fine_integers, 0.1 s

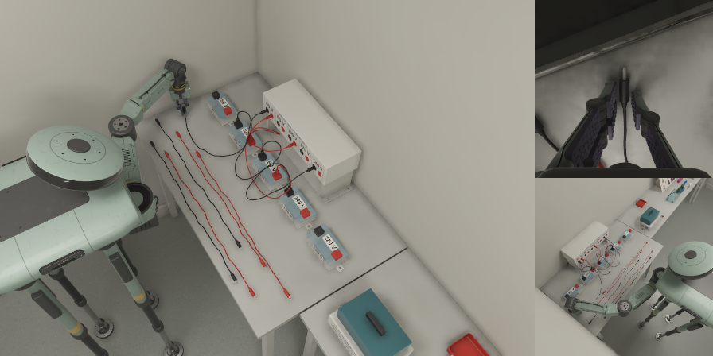R 620 539 19, 0 0 -100, 94 -33 0, 19. Base. Camera 164 -962 1669, 29 49 -82, 86 -52 0
62038,53883,1856,-25613,-18181,-30,1857,0,0,0

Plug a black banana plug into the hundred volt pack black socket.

62036,53886,1853,-25614,-18179,-30,0,19,22,1
